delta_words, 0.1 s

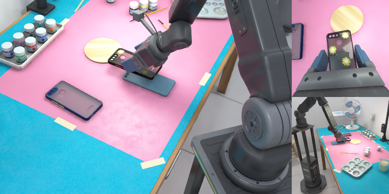R 14 715 806, -62 72 30, 46 2 89, 74. Camera 768, 5 74 67, 100 -7 0

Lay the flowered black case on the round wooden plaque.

R left 27 up 16 away 24 tipaway 0 close 6
